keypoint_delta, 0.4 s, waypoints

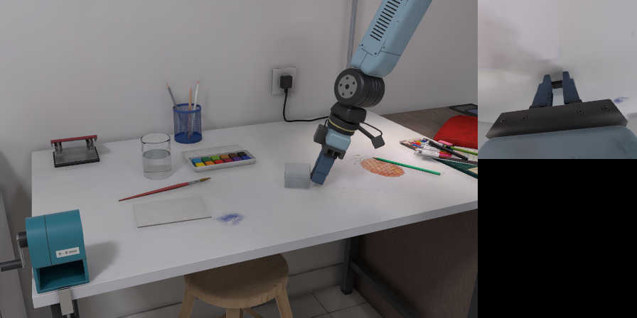R 189 471 1033, -32 94 4, -13 0 -99, 23. Camera 495, 0 38 92, 100 0 0

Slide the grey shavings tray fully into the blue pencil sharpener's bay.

R480455470504501497500501517
